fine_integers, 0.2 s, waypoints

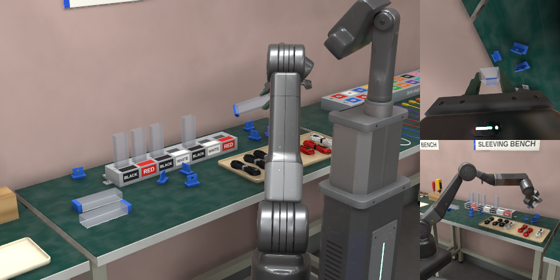R 641 -506 135, 73 -4 -68, -62 35 -70, 40. Base. Camera -789 907 739, 73 -59 -35, -63 -77 -1
64113,-50601,13518,-13509,19964,-6435,4003,0,0,0

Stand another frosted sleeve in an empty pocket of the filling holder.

64351,-47525,14928,-17082,18064,-7574,3799,3,-1,0
